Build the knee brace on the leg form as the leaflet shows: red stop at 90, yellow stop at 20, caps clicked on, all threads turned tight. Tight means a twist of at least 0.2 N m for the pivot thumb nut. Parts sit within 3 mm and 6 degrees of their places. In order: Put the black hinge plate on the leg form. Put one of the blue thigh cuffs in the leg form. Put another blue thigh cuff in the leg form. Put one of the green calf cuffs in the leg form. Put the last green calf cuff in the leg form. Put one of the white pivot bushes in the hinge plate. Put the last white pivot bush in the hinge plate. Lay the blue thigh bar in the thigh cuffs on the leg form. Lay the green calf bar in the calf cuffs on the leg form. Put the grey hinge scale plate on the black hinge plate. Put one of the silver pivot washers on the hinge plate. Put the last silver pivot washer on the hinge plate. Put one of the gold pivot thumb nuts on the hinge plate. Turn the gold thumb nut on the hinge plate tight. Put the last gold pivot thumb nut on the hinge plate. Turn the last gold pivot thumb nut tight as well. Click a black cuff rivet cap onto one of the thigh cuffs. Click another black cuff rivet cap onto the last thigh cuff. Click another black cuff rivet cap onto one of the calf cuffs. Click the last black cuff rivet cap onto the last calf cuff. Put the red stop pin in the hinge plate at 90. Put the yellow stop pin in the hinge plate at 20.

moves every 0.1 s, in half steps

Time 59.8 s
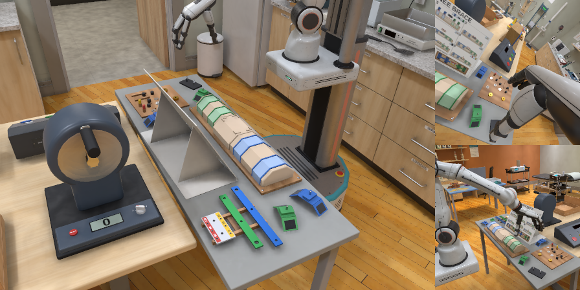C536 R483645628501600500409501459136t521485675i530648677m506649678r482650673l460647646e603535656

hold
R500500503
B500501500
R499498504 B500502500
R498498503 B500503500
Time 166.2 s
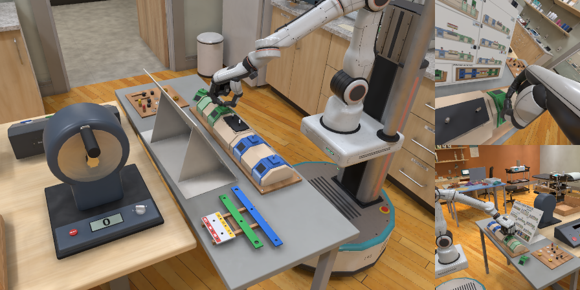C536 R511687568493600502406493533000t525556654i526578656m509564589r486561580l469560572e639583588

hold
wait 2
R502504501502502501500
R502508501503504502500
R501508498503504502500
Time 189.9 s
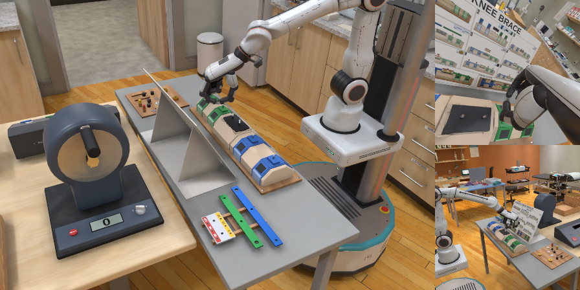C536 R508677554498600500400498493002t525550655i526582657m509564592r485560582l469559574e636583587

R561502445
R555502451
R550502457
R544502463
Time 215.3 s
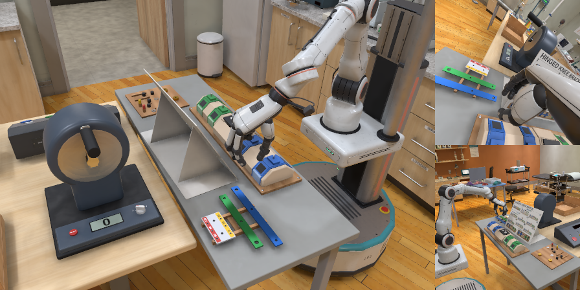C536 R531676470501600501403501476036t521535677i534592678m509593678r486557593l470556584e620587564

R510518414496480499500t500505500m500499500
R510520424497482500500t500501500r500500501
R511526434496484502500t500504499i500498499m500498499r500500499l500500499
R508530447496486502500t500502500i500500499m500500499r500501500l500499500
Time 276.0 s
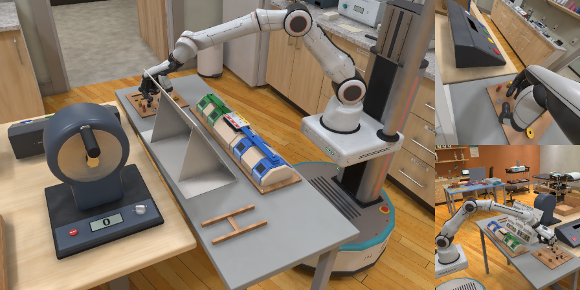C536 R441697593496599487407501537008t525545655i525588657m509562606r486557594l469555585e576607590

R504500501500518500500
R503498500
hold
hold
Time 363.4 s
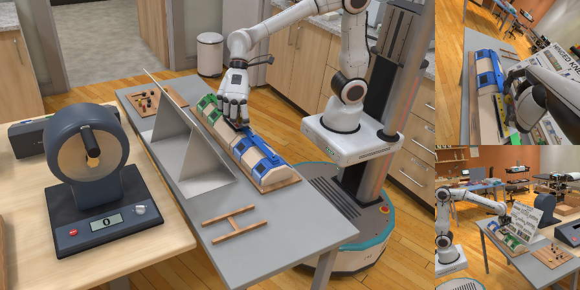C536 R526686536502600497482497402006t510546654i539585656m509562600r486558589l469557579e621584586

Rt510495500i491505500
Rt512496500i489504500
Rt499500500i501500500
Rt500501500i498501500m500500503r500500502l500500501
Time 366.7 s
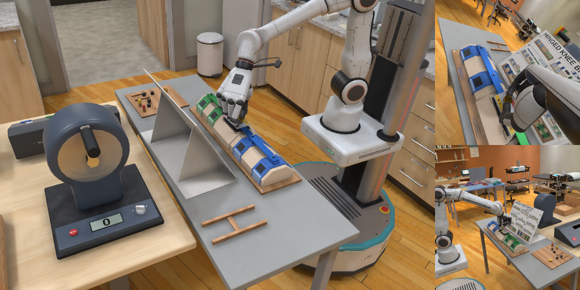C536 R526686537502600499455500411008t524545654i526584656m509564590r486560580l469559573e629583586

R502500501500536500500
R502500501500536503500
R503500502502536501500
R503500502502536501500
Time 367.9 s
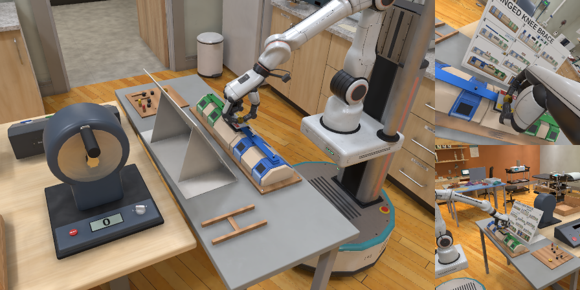C536 R526686538501600498405500469007t523545654i526584656m509564589r486561579l469559572e644583591

R504500501503536500500
R504500501503536500500
R504500501502538501500t503514495
R504500501502538501500
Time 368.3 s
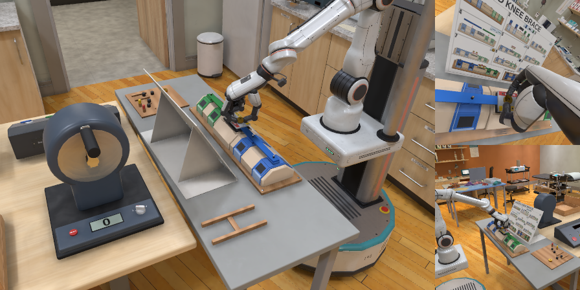C536 R526686538500600498400500501007t523546654i526584656m509564589r486561579l469559572e643583591

R504502501503536500500
R503502500501536498500
R503500500501536498500
R504500501503536500500
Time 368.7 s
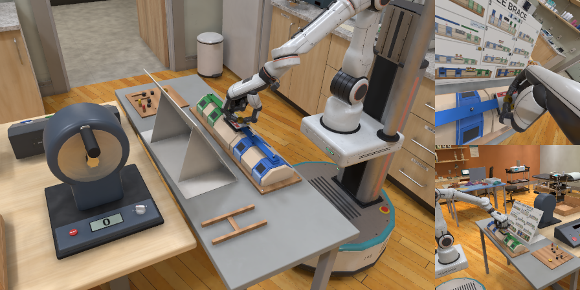C536 R526686538500600497404501528007t524546654i526585656m509564589r486561579l469559572e639583589

R503502500503530500500
R503502500501516498500
hold
hold
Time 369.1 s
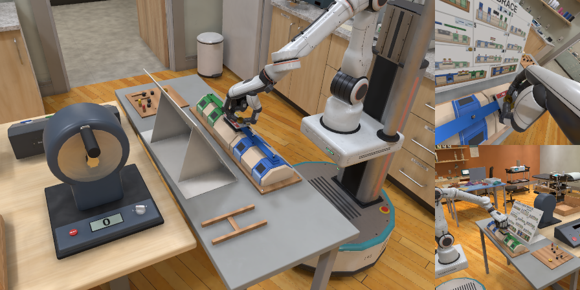C536 R526686538500600498409500541007t524546654i526585656m509564589r486561579l469559572e636583587

R502498501500500500500
hold
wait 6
Rt503511495i502489495
Rt501504498i501496498
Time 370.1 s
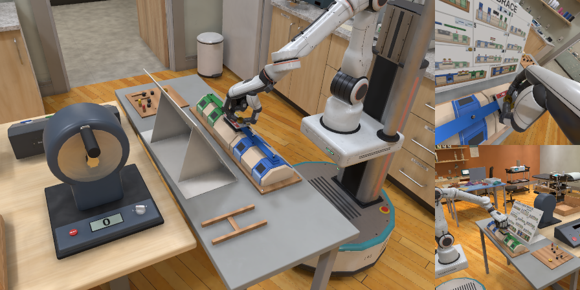C536 R526686538499600498409500541007t524546654i526585656m509564589r486561579l469559572e636583587

Rt500499500i499500500
Ri500501500
Rt500498500i500501500
Rt500498500i500502500
Rt500495501i499505500m500499502r500499501l500499501
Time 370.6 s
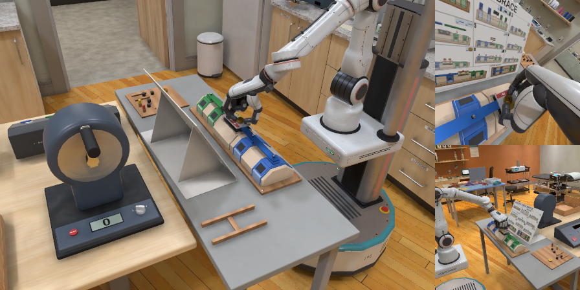C536 R527686538499600498409500541011t524543654i525588657m509564589r486561579l469559572e636583587

Rt500496500i499507499m500499508r500496504l501498505
Rt500498500i499505500m500499508r500497509
Ri499501500m499500509r500500507l501498508
R499498502500498500500m499500508r500499504l500499505
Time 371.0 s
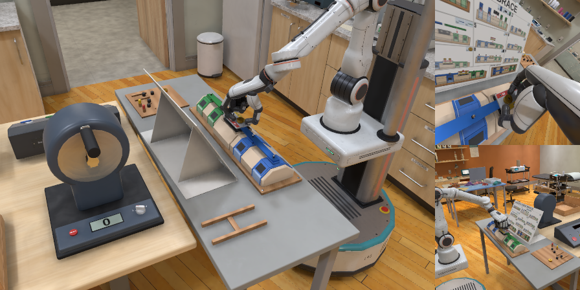C536 R527686538500600498409500541017t524540654i524594657m509562598r486558587l469556578e636583587

R500498500500486500500i500499500m500499507r500500503l500500504
R500498500502472501500m500500503r500500503l501500502
R500498503502466501500m500500502r500500503l501500502
R502498501500464500500r500500503l501500502
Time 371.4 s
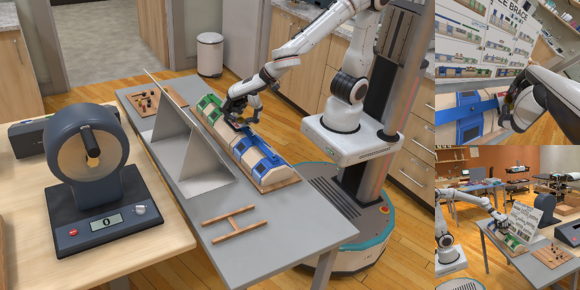C536 R527686538500600499402500522017t524540654i524594657m509562605r486558592l470556583e639583589

R500498500498464499500l501500502
R499498502500462500500r500499502
R499498502499462502500r500499501
R499498502499464502500
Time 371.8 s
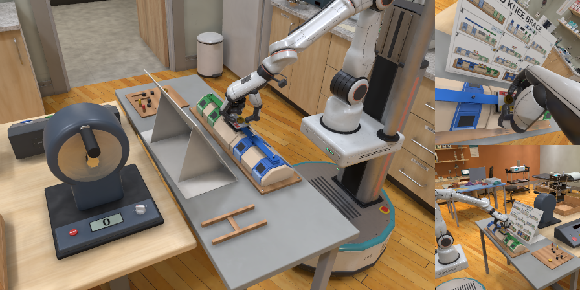C536 R527686538501600500400501497017t524540654i524594657m509562605r486557594l470556585e643583591

R499498502499464502500
R499498502497466500500
R499498502497466500500
R498498503499466502500
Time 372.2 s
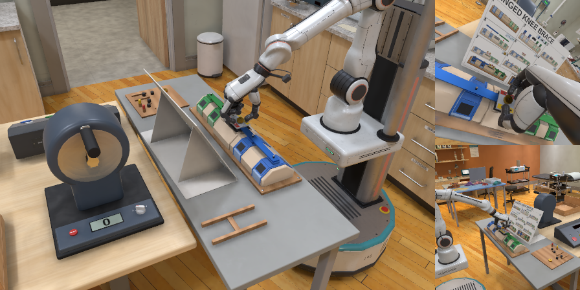C536 R526686537501600500406501467017t524540654i524594657m509562605r486557594l470556585e644583591

R499498502500466500500
R499498502498464499500
R500500500498464499500
R500500500498464499500
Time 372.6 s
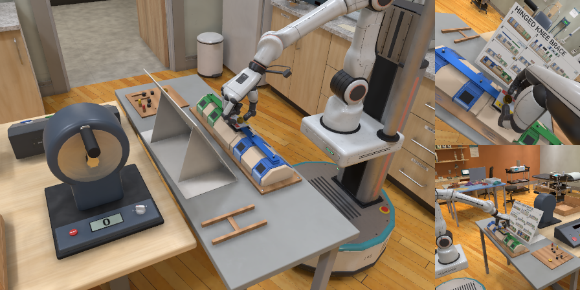C536 R526686537501600500416501445017t524540654i524594657m509562605r486557594l470556585e642583589

R500500500498464499500
R500498500498464499500
R498498499498464499500
R498500499498464499500
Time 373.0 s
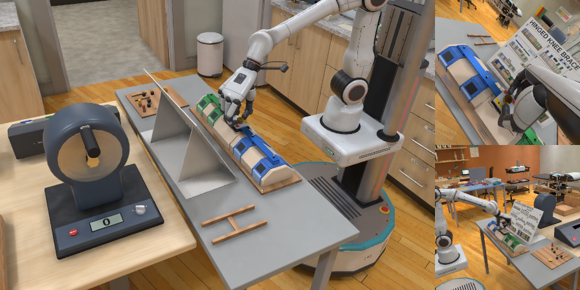C536 R526685537501600500434501424017t524540654i524594657m509562605r486557594l470556585e636583588

R500500500498462499500
R500500500500464500500
R500500500500464500500
R502500501498464499500
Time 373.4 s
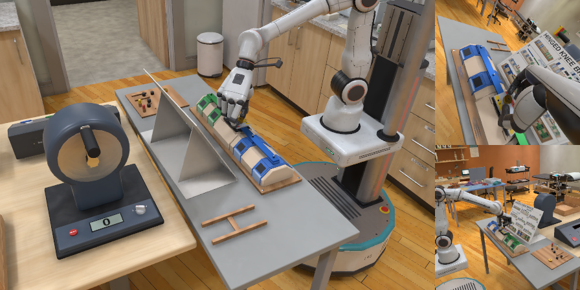C536 R526685537500600500462500408017t524540654i524594657m509562605r486557594l470556585e629583586

R500500500500464497500
R501500498501466498500
R500500500501476498500
R502500501
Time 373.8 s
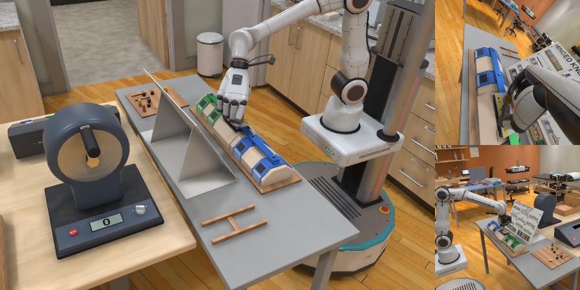C536 R526685537500600500482501402017t524540654i524594657m509562605r486557594l470556585e622584585

hold
Rt500501500i500498500
Rt501505500i501495500
Ri501495500
Ri500495500
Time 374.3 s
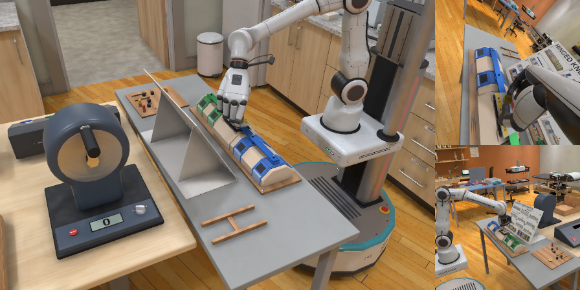C536 R526686537501600500482501402011t525543655i525590657m509562605r486557594l470556585e621584585

Rt499497500i500495500
Rt500497500i501495500
Rt500499500i500499500
Rt501505498i501496497m500500499r500500499l500500499
Rt501511496i502491495m500500496r500500496l500500496
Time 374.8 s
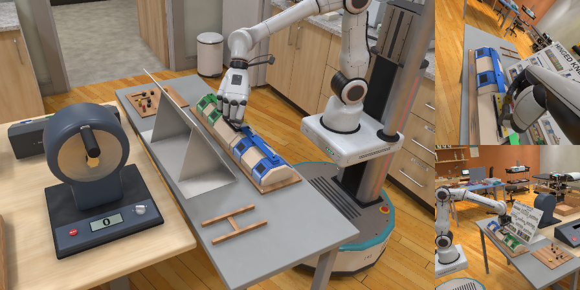C536 R526686536501600500482501402011t524541655i525586657m509562605r486557594l470556585e621584585

Rt501515495i502486493m500500495r500500496
Rt501513495m500500495r500500496l501501496
Rt501514495i502486494m500500496r500500496l501501496
Rm500500496r500500496
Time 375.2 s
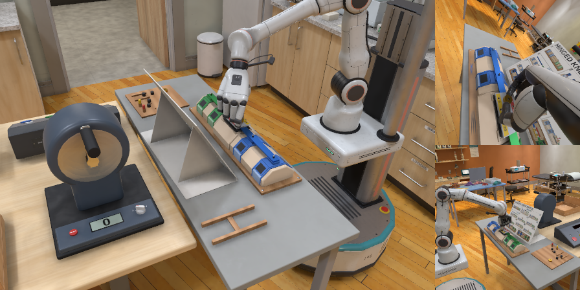C536 R526686537501600500481501402007t524545654i525584656m509562598r486557588l470557579e621584585

Rm500500496r500501496l500501497
Rm500500496r500501496l500501497
Rm500500496r499501496l500501497
R500500503500512500500m500500496r499501497l500501497
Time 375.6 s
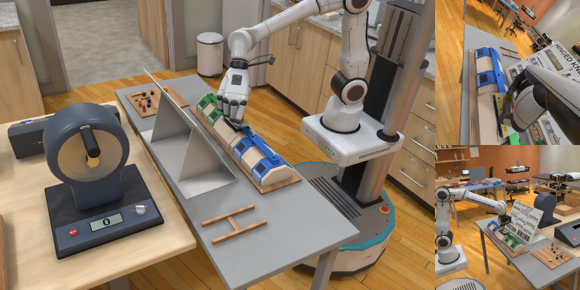C536 R526686537501600500481501402007t524545654i525584656m509562593r486558583l470558575e621584585

R500500503500528500500
R502500504500536500500m500502498r500502498l500501498
R503500502499536502500
R502500501499536502500
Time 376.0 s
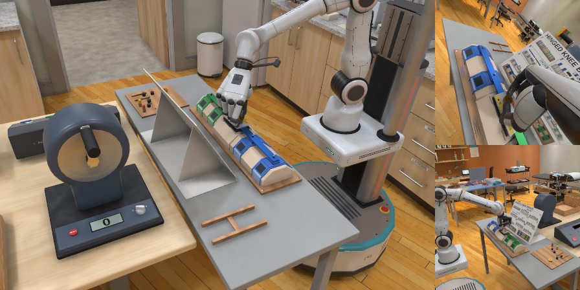C536 R526686537502600500459500409007t523545654i525584656m509564590r486559580l469559572e628583586

R502500501499536502500t504514494m500501499r499502499
R502500501502536501500
R503500502502536501500
R503500502502536501500
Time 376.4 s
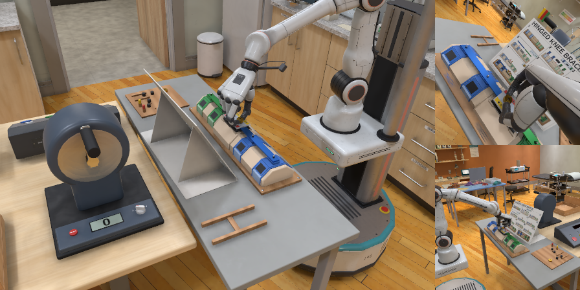C536 R526686537502600499435501424008t524545654i525584656m509565589r485561579l469560572e635583587

R503500502502536501500
R503500502499536502500
R503500502499536502500
R503500500502536501500
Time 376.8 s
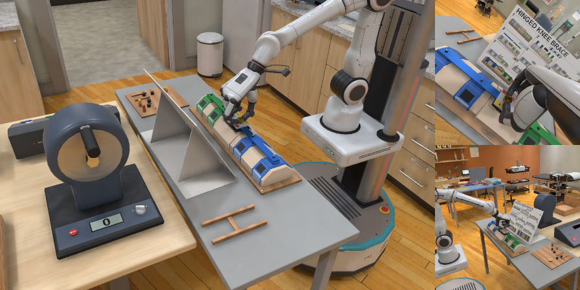C536 R526686537502600498419500442008t524545654i525585656m509565589r485561579l469560572e641583589

R503500500502536501500
R504500501502536501500
R504500501500534500500
R503500500501534498500
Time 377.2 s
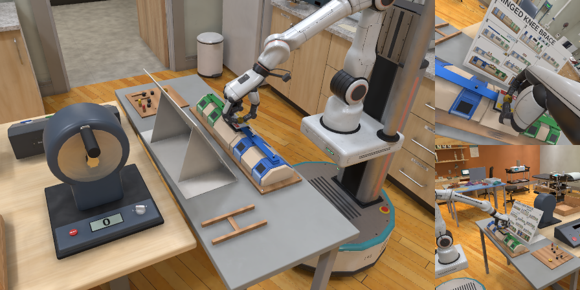C536 R526686538501600498405500469008t524545654i525585656m509565589r485561579l469560572e644583591

R503500500503536500500
R504500501503536500500
R504500501502536501500
R503500500503536500500
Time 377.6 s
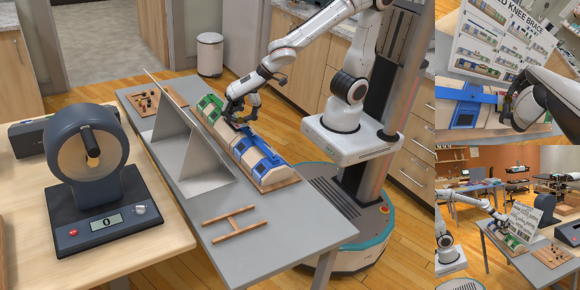C536 R526686538500600498400500496008t524546654i525585656m509565589r485561579l469560572e643583591

R503500500501536498500
R503500500501538498500
R503500500503538500500
R504500498503536500500
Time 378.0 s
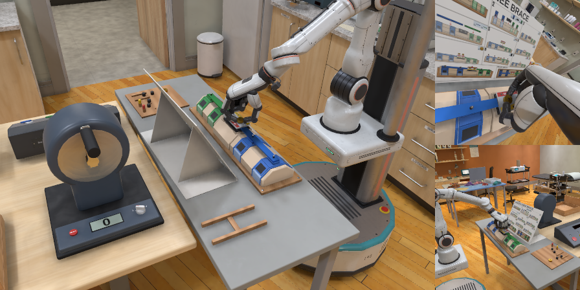C536 R526686538500600498403501525008t524545654i525585656m509565589r485561579l469560572e640583589

R504500498503534500500
R503500500501526498500
hold
R503500500
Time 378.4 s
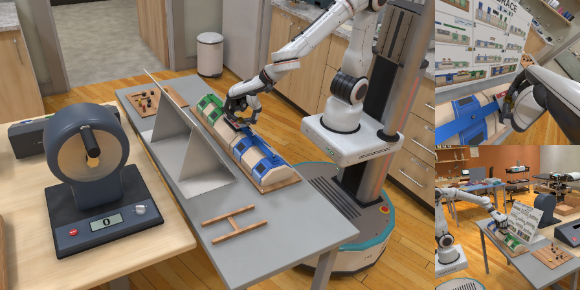C536 R526686538500600498409500542008t524546654i525585656m509565589r485561579l469560572e636583587

hold
R502498501500500500500
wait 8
Rt502508497i502491496r501500500l499500500
Rt500501500i500498500
Rt500499500i500501500
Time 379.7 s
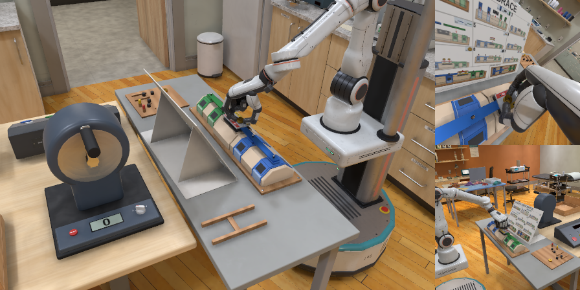C536 R526686538499600498409500542009t524544654i525586657m509565589r486561579l468560572e636583587

Rt500499500i500501500
Rt500498499i500501499r499500500l501500500
R500500503t501498499i500502499
Rt500495500i499507499m500499505r499499502l501500502
Rt500497501i499507500m500497510r500499505l502496505
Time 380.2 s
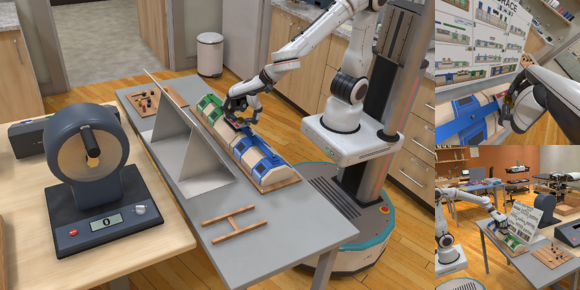C536 R527686538500600498409501542014t524541653i525590656m509564590r486560580l468560573e636583587

Ri499504500m500497511r501495507l502497508
Rm500500508r500498508l501499504
R500498500500494500500m500500506l500500502
R501498498500480500500r500501505l500500502
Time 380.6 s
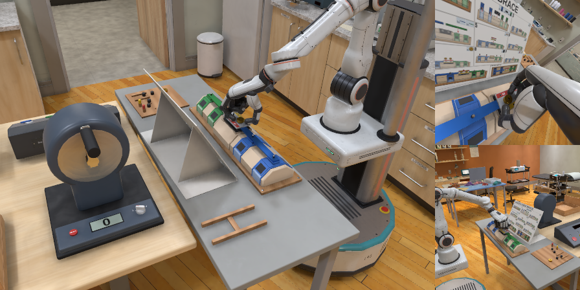C536 R526686538500600498408501540017t524539654i524594656m509562603r486557589l469557579e637583587

R501498498502468501500m500500503r500500503
R500496500502464501500r500500503l501500502
R499498502500464500500l501500502
R499498502497462500500l500500502
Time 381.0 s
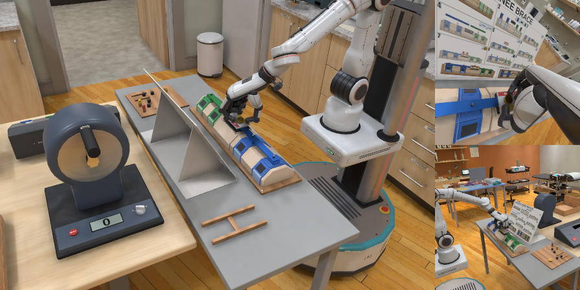C536 R526686538501600499401501512017t524539655i524594656m509562605r486557593l470556582e640583590

R499498502497464500500l500500502
R500498503499464502500i500499500
R499498502499464502500l501499501
R499498502499464502500
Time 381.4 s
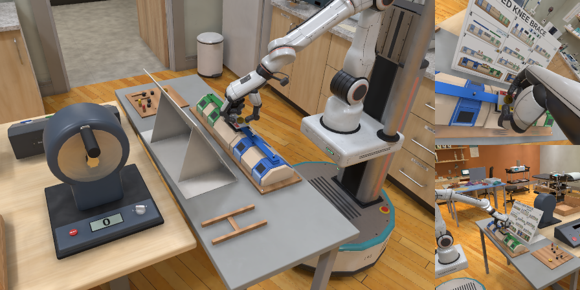C536 R526686538501600499401501487017t524539655i524594656m509562605r486557593l469556584e644583591

R499498502500464500500
R499498502500466500500
R499498502497466500500
R499498502497466500500
